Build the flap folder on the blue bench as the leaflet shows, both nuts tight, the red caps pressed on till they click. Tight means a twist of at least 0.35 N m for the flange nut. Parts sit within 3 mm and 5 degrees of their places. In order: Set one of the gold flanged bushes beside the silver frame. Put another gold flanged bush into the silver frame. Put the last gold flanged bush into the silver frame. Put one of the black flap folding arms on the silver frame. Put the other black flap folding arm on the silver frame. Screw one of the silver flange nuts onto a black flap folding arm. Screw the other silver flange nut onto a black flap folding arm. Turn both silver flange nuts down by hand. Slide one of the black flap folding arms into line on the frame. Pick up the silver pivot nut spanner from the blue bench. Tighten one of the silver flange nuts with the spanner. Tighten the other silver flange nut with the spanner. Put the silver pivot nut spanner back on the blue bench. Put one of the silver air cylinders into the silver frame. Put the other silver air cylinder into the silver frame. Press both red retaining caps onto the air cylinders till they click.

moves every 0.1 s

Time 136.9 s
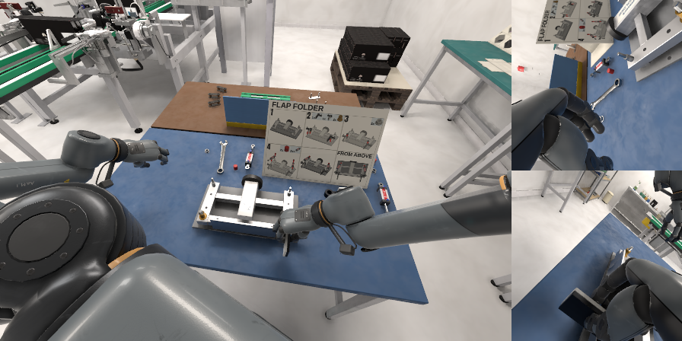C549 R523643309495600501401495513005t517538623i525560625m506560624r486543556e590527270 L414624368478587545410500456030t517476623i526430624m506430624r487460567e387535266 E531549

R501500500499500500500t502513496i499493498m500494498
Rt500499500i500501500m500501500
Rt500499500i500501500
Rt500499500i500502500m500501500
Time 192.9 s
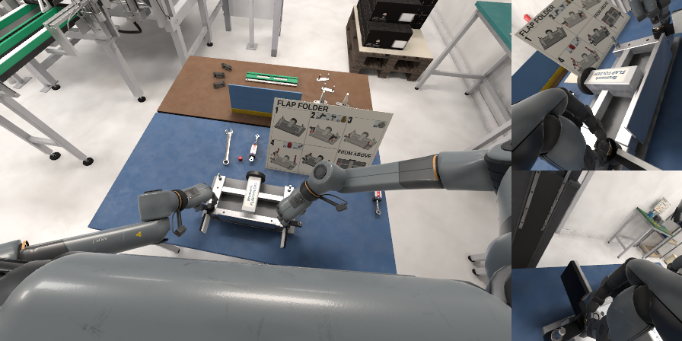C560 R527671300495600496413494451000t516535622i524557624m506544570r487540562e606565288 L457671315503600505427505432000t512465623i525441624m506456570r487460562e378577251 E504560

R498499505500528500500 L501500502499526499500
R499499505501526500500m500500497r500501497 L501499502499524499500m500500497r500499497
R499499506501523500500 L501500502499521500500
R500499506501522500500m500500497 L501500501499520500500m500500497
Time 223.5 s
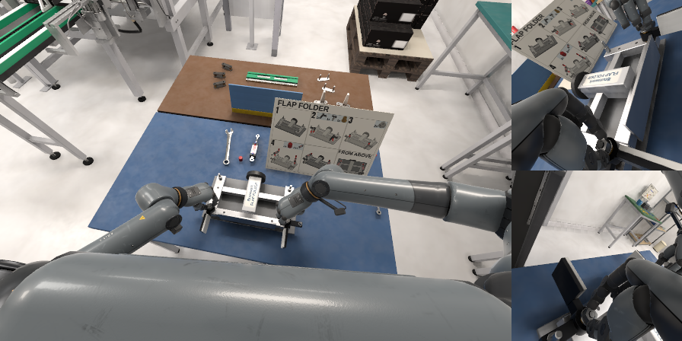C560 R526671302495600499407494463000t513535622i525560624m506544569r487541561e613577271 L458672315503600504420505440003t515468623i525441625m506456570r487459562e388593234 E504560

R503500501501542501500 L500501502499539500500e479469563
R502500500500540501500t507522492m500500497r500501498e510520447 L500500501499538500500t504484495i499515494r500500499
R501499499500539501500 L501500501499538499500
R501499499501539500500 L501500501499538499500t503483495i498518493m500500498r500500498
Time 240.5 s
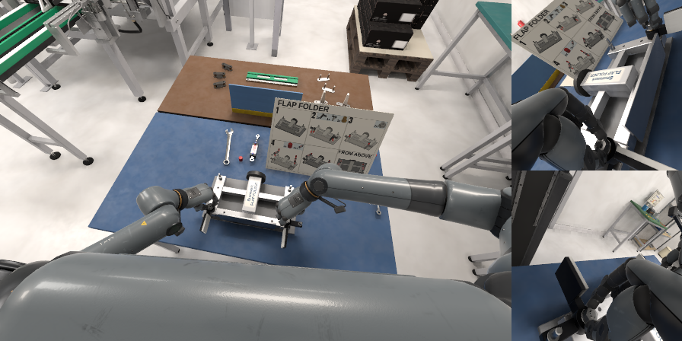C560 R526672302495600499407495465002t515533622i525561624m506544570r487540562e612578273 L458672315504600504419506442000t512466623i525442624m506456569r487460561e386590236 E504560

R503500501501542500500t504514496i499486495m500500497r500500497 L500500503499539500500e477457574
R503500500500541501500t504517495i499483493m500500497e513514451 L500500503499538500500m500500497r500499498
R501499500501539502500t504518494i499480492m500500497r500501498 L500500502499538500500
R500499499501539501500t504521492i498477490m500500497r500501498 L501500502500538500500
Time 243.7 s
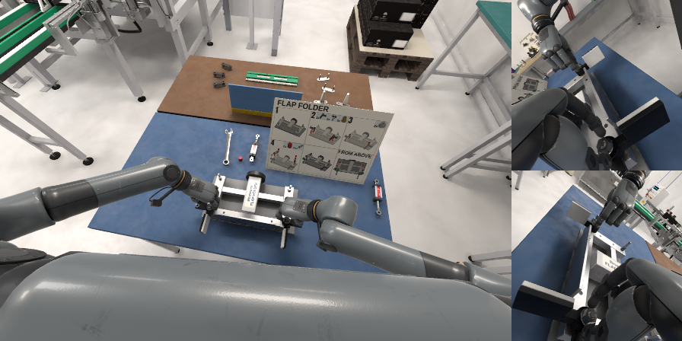C560 R526672302495600504408493538009t516528623i525564625m506544570r487541562e615589242 L458672315504600500401504510010t517472623i525435625m506457574r487460566e382578265 E504560

R500499500499461500500m500500504r500500503 L498500498501462499500
R500499500499460500500r500500503e495472561 L500499498501462499500e496511457
R500499501498459500500m500500502 L502499498501462499500
R498499499498458501500t501500500 L501500497501461499500e524544425
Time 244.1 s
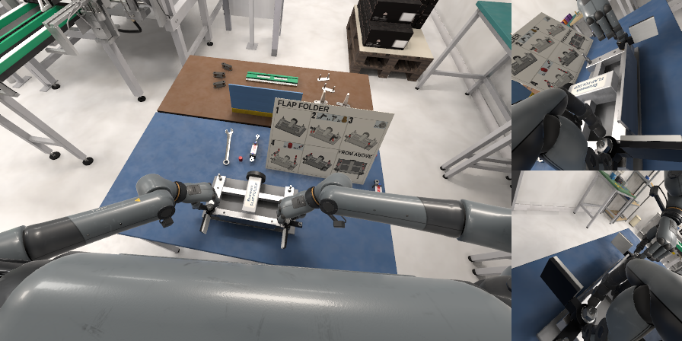C560 R526672302495600502401495488010t516528623i525565625m506544574r487541565e615578267 L458672315504600502408504461010t517472623i525435625m506457574r487460567e381583247 E504560

R497499499499460501500 L499499498501461500500
R498499499499474500500 L496500499501474501500
hold
R500500500499498500500r500500501
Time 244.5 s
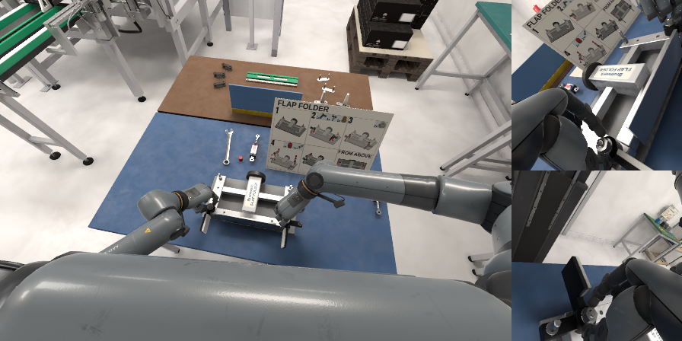C560 R526672302494600499417494445010t517528623i525565625m506544574r487541566e609579277 L457672315503600504433505426010t517473623i525435625m506457574r487460567e392596227 E504560

Rm500500501
hold
Rt500502500i500498500 Lt500498500i499504499
Rt500504500i500496500 Lt500496500i499506499
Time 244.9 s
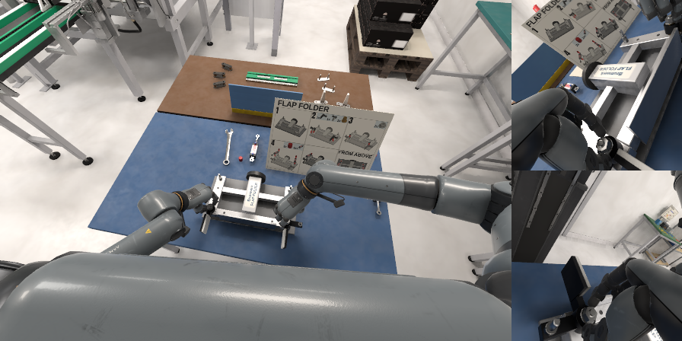C560 R526672302494600498417494445009t517528623i525565625m506544575r487541567e609579276 L457672315503600504433505426010t517473623i525435625m506457574r487460567e392596226 E504560

Ri500496500 Lt500496500
Rt500503500i500501500 Lt500496500i500499500
Rt500503501i500501500 L500500500t500501500i500501500
Rt500499500i500497499 Lt501494498i499508497m500500499r500500499
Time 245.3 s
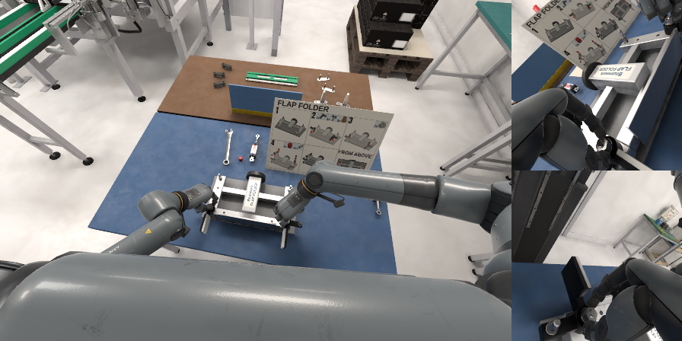C560 R526672302494600498417494445005t517532624i525564625m506544575r487541567e609579276 L457672315503600505433505426006t517470623i525438625m506457574r487460567e392596226 E504560

Rt501508497i499488496m500500498r500500499 Li500507498m500500498r500500498
Rt502518493i498479492m500500497r500500497 Li500507498m500500497r500500497
R500500500500503500500t502520493i498478492m500500497 L500500500500503500500t501494499i500507498m500500497r500500497
R501500501500519500500t502512496i499486495m500500497r500500497 L502500500500518500500t501493498i499509497m500500497r500500497
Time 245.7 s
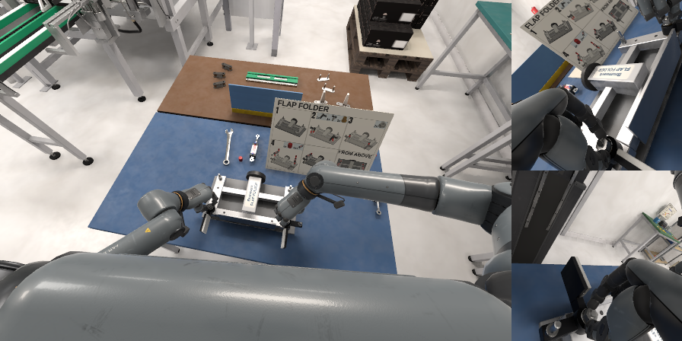C560 R526672302494600498414494450001t515534622i525560624m506544572r487541564e609579276 L458672315503600504429505429004t516468623i525440624m506457571r487460563e391595227 E504560

R502500502500535500500t503508498i499490497m500500497r500500497 L503500500500534500500t501492498
R502500501500540500500t505510497i499488495m500500497r500500497 L501500501499538500500t502490497i499510497m500500498r500499498
R503500501501539500500t505513496i499485494m500500497r500500497 L500500502499536500500t503488497m500499498e485458570
R502500500501538501500t504516495i499482493m500500497r500500497 L499500502499535500500t503487496i499510496r500499498
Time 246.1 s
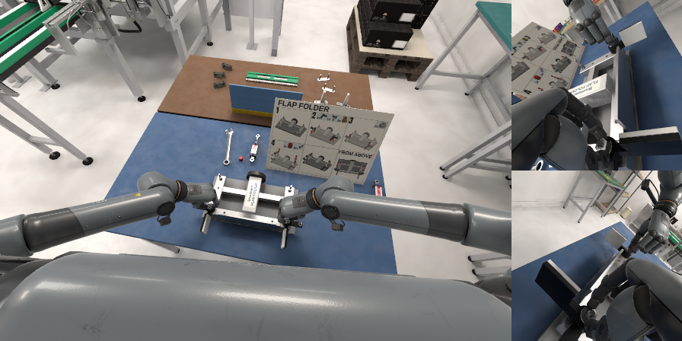C560 R526672302494600501400494505001t517534622i525561624m506544568r487541560e617578263 L458672315504600502403504477003t516468623i525440625m506456568r487459561e380577256 E504560

R501500499501538501500t503518494i498480492m500500497e503529439 L500500501499536500500t502487496i499513495
R500500499501539501500t504521492i498477490m500500497r500501498 L501500501499538499500t502486496i499514494m500500499
R500500499501541500500r500501498 L502499501499540499500i499516494
R500500499501542500500t506521492m500501498 L502500501500541499500t503485496i499516494m500500499
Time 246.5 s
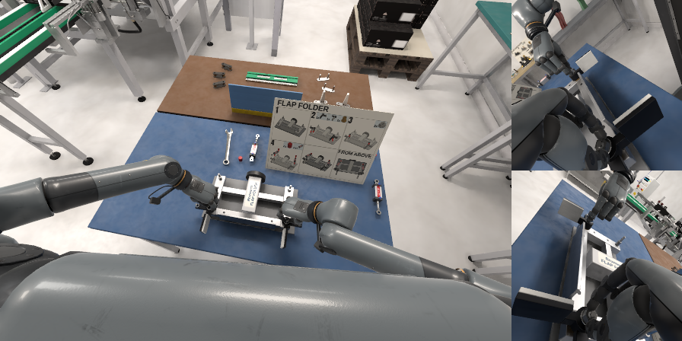C560 R526671302494600504419493559001t514534623i525559624m506544565r487542557e613593235 L458672315504600499405504532003t516467623i525440624m506456567r487459560e383576271 E504560

R501500499501544500500t506522491r500501499 L502500501500542500500t503484495i498517493m500500499r500499499
R501500499501546500500 L503500501499543500500t503483495i498518493
R501500498500546499500 L503500501499543500500t504482494i499519492m500500499
R501500498500540499500 L502500500500538500500t504481493i498520492m500500499r500500499
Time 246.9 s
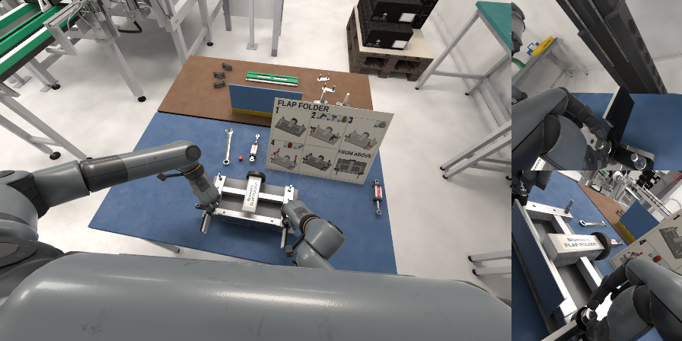C560 R527671302497600506473494596000t514535622i525560624m506545564r486543557e585607203 L459672315503600497442505581002t515467623i525441624m506456566r487458559e393581283 E504560

R501500499500523499500 L502500501500522500500t504480493i498520491m500500499
R501500500500508499500t508521492 Lt505479492i498522490m500500499r500500499
R502500500 L503500501500501501500
Rt508513496i499485494m500500499 Lt506478492i498524489m500499499r500499499
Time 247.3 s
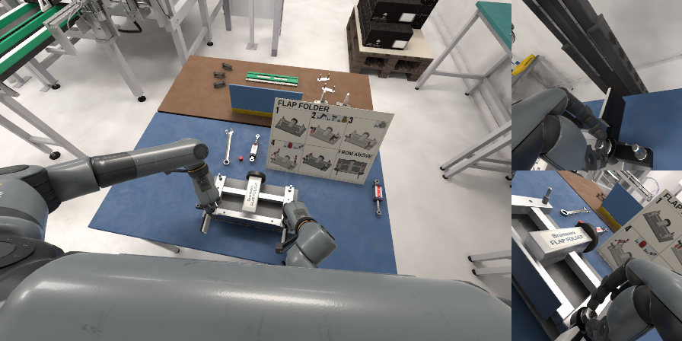C560 R527671302498600506485494599001t515534622i525560624m506545564r486543557e572609197 L459672315503600496452505588001t514466623i525441624m506456565r487458558e396582286 E504560

Rt506509497i499490496
Rt502505499i499495498 Lt503489496i499512495
Rt498501500i500499500m500500501 Lt500500499i500499500m500501501r500501501
Rt498500500i500500499 Lt500501500
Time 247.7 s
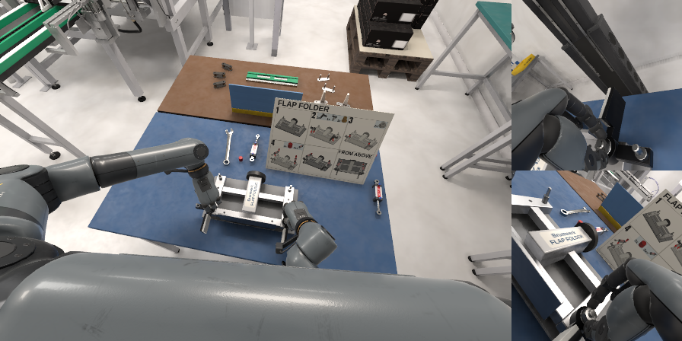C560 R528671302499600506485494599004t516532623i525562625m506545563r486543557e572609197 L459672315502600496452505588004t514468622i525439625m506455565r487458558e396582286 E504560

Rt499499500i500501500 Lt500501500i500499500
Ri500501500 Lt500502500i500499500
Rt500498499i500502500 L501500500t500502500i500498500
Lt500502500
